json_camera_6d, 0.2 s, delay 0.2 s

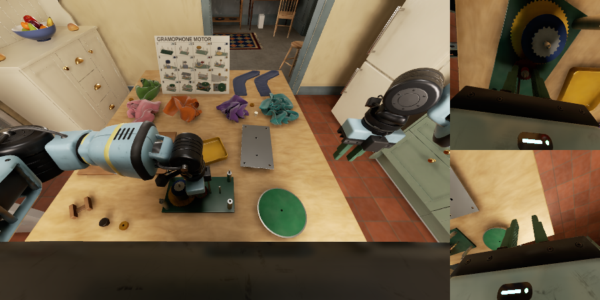R 359 17 451, 0 62 79, 99 12 -10, 28. L -86 133 511, 0 61 79, -17 -78 60, 28. Base. Head 0 52. Camera 531, 0 -62 -79
{"right": {"position": [0.359, 0.017, 0.451], "rotation": [0.157, -0.778, 0.608, 0.988, 0.121, -0.100], "gripper": 0.028}, "left": {"position": [-0.086, 0.133, 0.511], "rotation": [-0.985, 0.141, -0.103, -0.174, -0.781, 0.599], "gripper": 0.028}, "base": [0.000, 0.000, 0.000], "head": [0.002, 0.907]}

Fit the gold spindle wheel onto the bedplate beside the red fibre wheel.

{"right": {"position": [0.359, 0.017, 0.451], "rotation": [0.157, -0.778, 0.608, 0.988, 0.121, -0.100], "gripper": 0.028}, "left": {"position": [-0.090, 0.089, 0.460], "rotation": [-0.985, 0.141, -0.103, -0.174, -0.777, 0.605], "gripper": 0.031}, "base": [0.000, 0.000, 0.000], "head": [0.003, 0.906]}
